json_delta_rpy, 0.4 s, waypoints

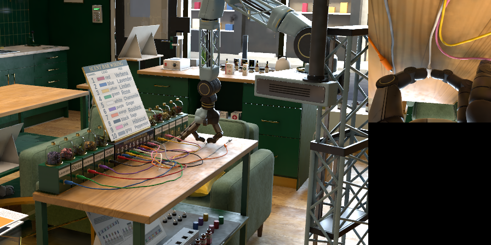R 635 -52 894, 15 -13 -98, 85 52 7, 6, tips 0 -17 157, 30 120 161, 0 12 158, -30 120 162. Base. Camera -1015 1937 1569, 65 -73 -22, -74 -67 2

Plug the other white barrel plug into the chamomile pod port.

{"arm": {"position": {"x": -0.5, "y": 0.9, "z": -13.1}, "rotation": {"roll": 0.1, "pitch": -0.1, "yaw": 0.3}, "grip": 0.07, "thumb": {"thumb_x": 0.0, "thumb_y": -1.6, "thumb_z": 1.8}, "index": {"index_x": 0.0, "index_y": 6.1, "index_z": -4.9}, "middle": {"middle_x": 0.0, "middle_y": 3.6, "middle_z": 2.8}, "ring": {"ring_x": 0.0, "ring_y": 5.0, "ring_z": -4.0}}, "base": {"forward": -0.1, "left": 0.0, "turn_left": 0.0}}
